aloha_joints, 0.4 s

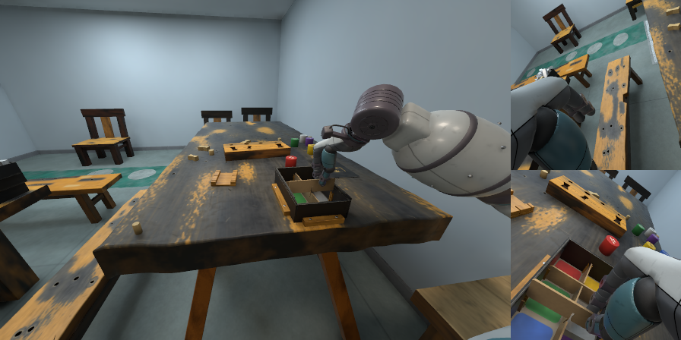R joints 9 80 53 134 66 -98 56, 527 -501 1076, 4 -3 -100, 89 -46 5, 0, tips 22 49 153, 30 67 155, 6 67 154. L joints 150 58 -74 111 87 -99 53, 650 251 1287, 0 0 -100, -100 0 0, 119, tips 21 14 152, 30 -130 154, 6 -130 154. Torso joints 341. Base. Head -34 24. Camera 239 -52 1325, 76 -51 -41, -56 -83 0
[2.617, 1.008, -1.294, 1.944, 1.526, -1.720, 0.920, 1.00, 0.021, 0.014, 0.152, 0.030, -0.130, 0.154, 0.006, -0.130, 0.154, 0.165, 1.393, 0.921, 2.337, 1.160, -1.708, 0.983, 0.00, 0.022, 0.049, 0.153, 0.030, 0.067, 0.155, 0.006, 0.067, 0.154, 0.341, 0.000, 0.000, 0.000, -0.593, 0.418]

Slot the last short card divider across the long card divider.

[2.615, 1.008, -1.295, 1.944, 1.525, -1.719, 0.919, 1.00, 0.021, 0.014, 0.152, 0.030, -0.130, 0.154, 0.006, -0.130, 0.154, 0.135, 1.350, 0.885, 2.362, 1.100, -1.675, 0.984, 0.00, 0.024, 0.071, 0.144, 0.029, 0.052, 0.149, 0.006, 0.060, 0.150, 0.341, 0.000, 0.000, 0.000, -0.593, 0.418]
